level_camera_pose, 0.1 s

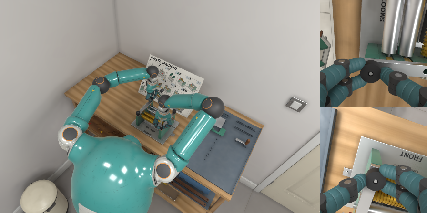R 80 1104 742, 0 100 1, -97 0 24, 14, tips 0 -16 145, 12 15 146, -12 16 146. L 12 1104 961, 0 100 0, -53 0 -85, 14, tips 0 15 145, 12 -18 147, -12 -15 146. Base. Camera 1249, 5 78 63, 100 -6 0
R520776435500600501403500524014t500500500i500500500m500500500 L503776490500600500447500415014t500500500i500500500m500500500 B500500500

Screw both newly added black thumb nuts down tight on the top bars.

R520774436500600500401500513018t500497500i500503500m500502500 L503774490500600500457500410018t500503499i500498499m500497499
